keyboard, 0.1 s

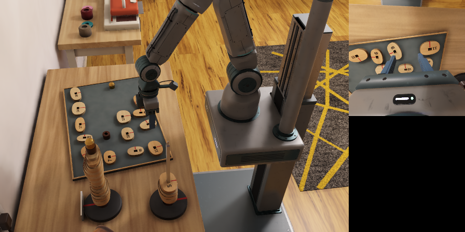R -83 930 1002, 0 100 -1, 24 -1 -97, 61. Base. Camera 1014, 0 67 74, 100 -1 0

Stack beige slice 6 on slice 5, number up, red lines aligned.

> a2 f6 w11 q4
